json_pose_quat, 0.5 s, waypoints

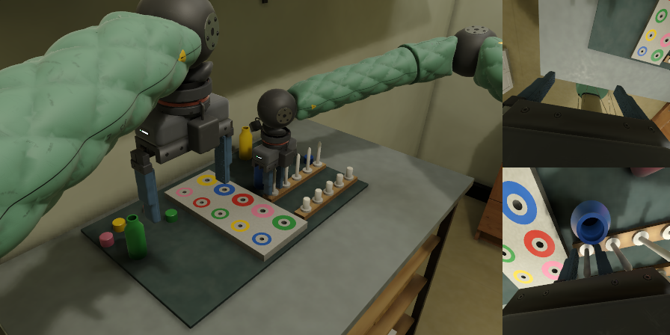R 765 -156 41, 0 0 -100, -2 -100 0, 30. L 596 239 302, 0 0 -100, 0 -100 0, 110. Base. Camera 236 523 610, 57 -64 -51, -74 -67 1
{"right": {"position": [0.765, -0.156, 0.041], "rotation": [0.001, 1.000, -0.009, 0.000], "gripper": 0.030}, "left": {"position": [0.596, 0.239, 0.302], "rotation": [0.000, -1.000, 0.000, 0.001], "gripper": 0.110}, "base": [0.000, 0.000, 0.000]}

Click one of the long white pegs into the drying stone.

{"right": {"position": [0.765, -0.157, 0.041]}}
